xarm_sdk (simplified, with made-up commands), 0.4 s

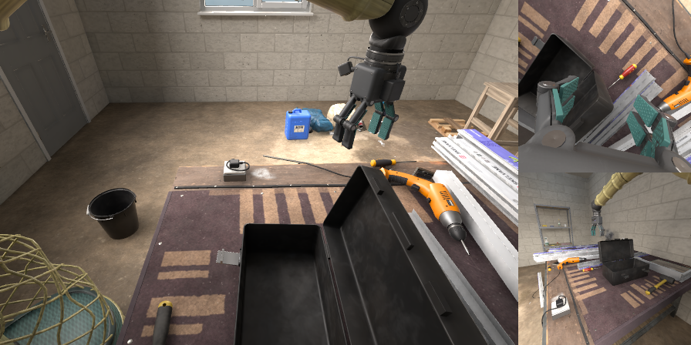R 783 -763 383, -2 1 -100, 93 -38 -2, 90. Camera 257 -936 654, 60 53 -59, 67 -74 1
arm.set_servo_cartesian([782.8, -763.3, 382.5, -178.8, 0.1, 67.8])
arm.set_gripper_position(686)

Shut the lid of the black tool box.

arm.set_servo_cartesian([696.4, -844.1, 376.8, -189.7, 2.3, 54.0])
